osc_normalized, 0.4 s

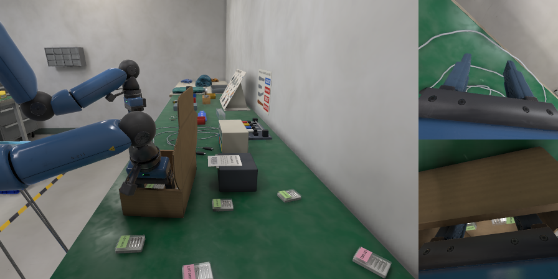R 415 -194 25, 21 27 -94, -79 62 0, 72. L 492 200 107, 1 0 -100, 1 100 0, 56. Base. Camera 232 -735 381, 52 79 -34, 83 -55 -1

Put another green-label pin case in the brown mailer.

[-0.139, -0.167, 0.482, -0.020, -0.038, 0.000, -0.54, 0.343, 0.194, 0.169, -0.119, -0.333, -0.518, -0.19, 0.000, 0.000, 0.000]
